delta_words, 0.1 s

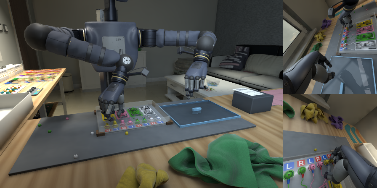R -103 286 588, 0 100 0, -46 0 -89, 12, tips 17 28 106, 18 66 108, 6 43 74, -10 40 66, -21 39 60. L 196 221 669, -1 100 0, 54 0 84, 7, tips 15 -31 125, 16 -63 126, 6 -43 74, -10 -40 66, -21 -39 59. Base. Camera 324, -1 30 95, 100 2 0

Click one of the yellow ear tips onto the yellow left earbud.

R right 3 down 5 away 9 tipaway 0 open 1t500500500i500501500m500500500r500500500l500500500 L right 0t499501500i500501500m500500499r500500500l501500499 B500500500
